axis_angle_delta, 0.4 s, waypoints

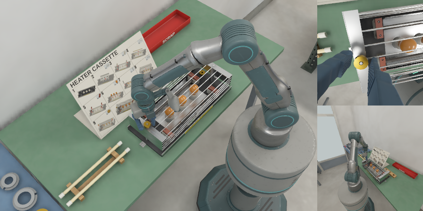R 402 328 130, -4 -11 -99, -42 -90 12, 38. Base. Camera -171 858 1347, 41 -41 -82, -72 -69 -2

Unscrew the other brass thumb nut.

position: -1.1 1.4 0.0; rotation: 0.01 0.01 -1.00 56.4
base: 0.0 0.0 0.0
